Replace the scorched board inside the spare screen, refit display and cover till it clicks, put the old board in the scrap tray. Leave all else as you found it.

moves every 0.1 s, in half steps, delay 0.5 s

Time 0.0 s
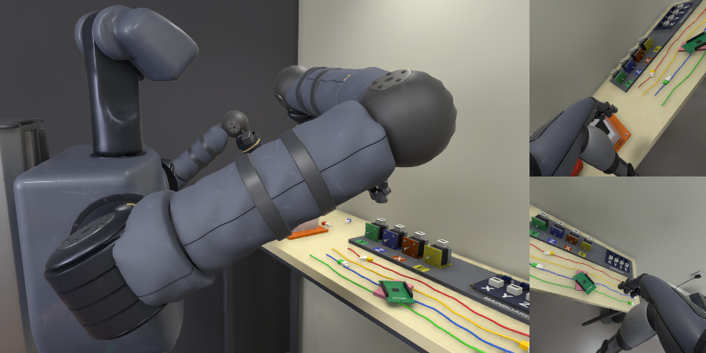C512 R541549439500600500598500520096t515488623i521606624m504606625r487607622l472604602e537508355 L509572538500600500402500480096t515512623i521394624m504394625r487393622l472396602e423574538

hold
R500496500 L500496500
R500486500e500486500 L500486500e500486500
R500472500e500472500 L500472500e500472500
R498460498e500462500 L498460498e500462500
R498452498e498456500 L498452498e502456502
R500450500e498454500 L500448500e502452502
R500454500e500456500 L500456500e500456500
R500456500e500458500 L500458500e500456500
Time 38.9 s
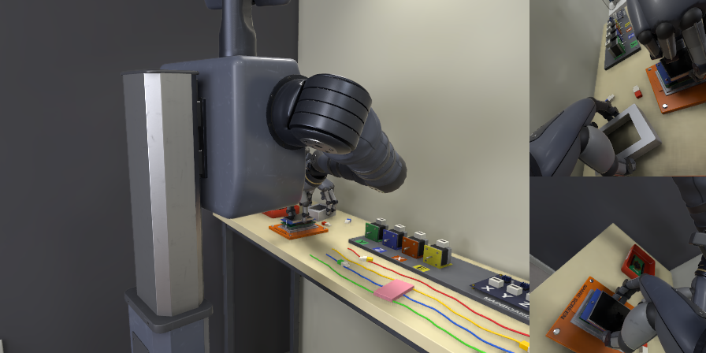C512 R529599573500600500450500586050t515511624i524576626m507576626r490543556l478542551e569545478 L552605609500600499426501567067t515495624i524413625m506413625r490460566l479461559e479539580

R500496498t499499500i500501500m501501500 Lt502465494i499518498m500518496r500500497
R500492498t499498500i500502500m501503500 Lr500500497l501499497
R502484498t500497500i500504500m500503500 Lt502464493i499519498m499519496r500500497
R508470497t500496500i500504500m500504500 L498494500r500500497l500500498
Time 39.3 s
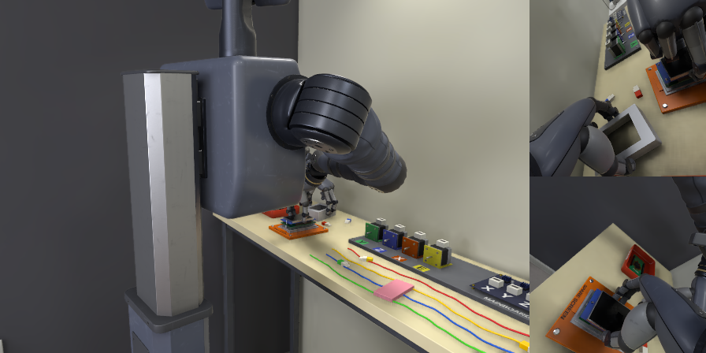C512 R529599573500600500450500586050t515511624i524576626m506576625r490543556l478542551e569545478 L552605610500600499426501567065t515494624i524414625m506414625r490460565l479461559e479539580

R521460492500504498500t500490500i500513500m500513500r500498504l501499504 L498486500r500500497l500500498
R546458483500508500500t500494500i500512500r500499503l500499503e544476481 L500472500
R571462473500510500500r500498507l501498506 L500460498
R594470466500512500500r500499504l500499503e557494454 L499450494500502500500r500499498l500499498
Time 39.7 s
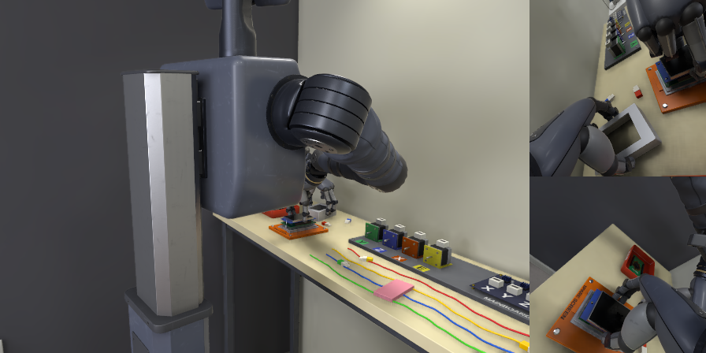C512 R529598572500600500449500586054t514509625i524578626m507578626r490543556l478542551e569545478 L552605610500600499426501567063t516492625i524415625m507415625r490460562l479461555e479539580

R605476463500514500500r500500504e554500447 L494448485500504500500
R609478461500514500500r500500502l500500502 L480458464500508500500
R609476461500514500500r500500502 L464472440500514500500r499499499l500499499
R607478461498516500500r500500502 L450486418500518500500e421490510
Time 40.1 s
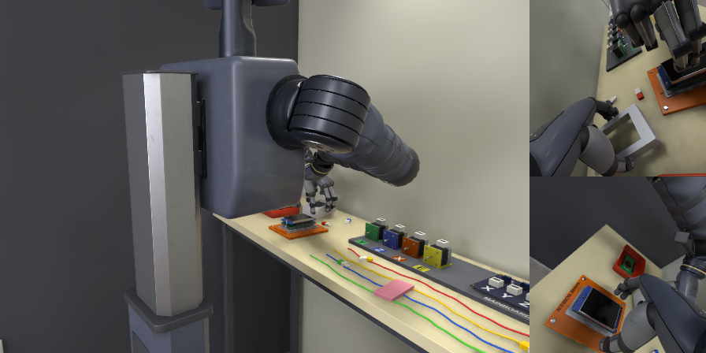C512 R537590570500600500453500588074t514501625i524590626m507590626r490542559l478540554e575541476 L552600610500600499426501567063t515492625i524415625m506415625r490460559l479460553e477538580

R603480463498514500500r500500502l501500502 L444494403498522500500
R586486469500512500500r500499501 L441500395498524500500r500498499
R565498477500510500500r500499501 L442500399498524500500
R538504488 L451504416498520500500
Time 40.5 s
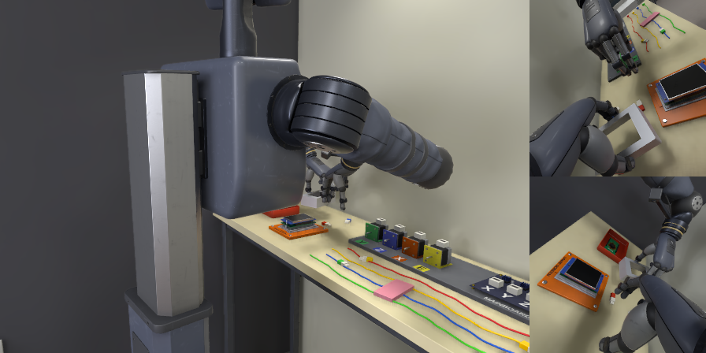C512 R560584562500600501462499593075t514501625i524592626m507591626r490541564l478539557e588540465 L549591604500600500429500571063t515492625i524415625m506415625r490459557l479459551e470534583

R515506496500502500500 L463510436498516500500
R504504498 L478512461
L490510483498504502500
hold
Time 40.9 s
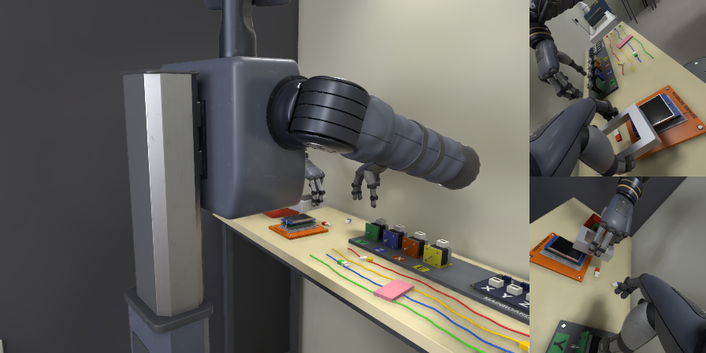C512 R580581555500600500472500596075t514501625i524592626m507591626r490541566l479539559e596537454 L537589583501600500442500581062t515492625i524415625m506415625r490457556l478459551e453533584

hold
hold
L500500500
hold
